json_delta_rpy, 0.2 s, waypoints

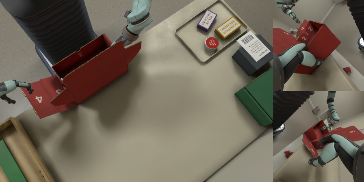R 443 -280 131, 23 7 -97, -2 100 7, 53, tips 13 7 105, 17 73 105, 4 73 105. L 469 107 19, 9 -8 -99, 0 100 -8, 4, tips 12 -38 103, 17 -54 104, 4 -55 105. Base. Camera 863 -96 966, -23 17 -96, 59 81 1

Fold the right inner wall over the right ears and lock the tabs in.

{"right": {"position": {"x": 3.7, "y": -43.7, "z": -13.4}, "rotation": {"roll": 1.5, "pitch": 4.0, "yaw": 0.6}, "grip": 0.62, "thumb": {"thumb_x": 0.0, "thumb_y": 4.4, "thumb_z": 0.0}, "index": {"index_x": 0.0, "index_y": -0.8, "index_z": 0.2}, "middle": {"middle_x": 0.0, "middle_y": -1.0, "middle_z": 0.0}}, "left": {"position": {"x": 0.0, "y": 0.2, "z": -4.5}, "rotation": {"roll": 0.3, "pitch": -0.2, "yaw": 0.0}, "grip": 0.01, "thumb": {"thumb_x": 2.3, "thumb_y": -23.0, "thumb_z": -12.2}, "index": {"index_x": -0.3, "index_y": 13.9, "index_z": -4.9}, "middle": {"middle_x": 0.2, "middle_y": 7.8, "middle_z": -3.0}}, "base": {"forward": -0.1, "left": 0.0, "turn_left": 0.0}}
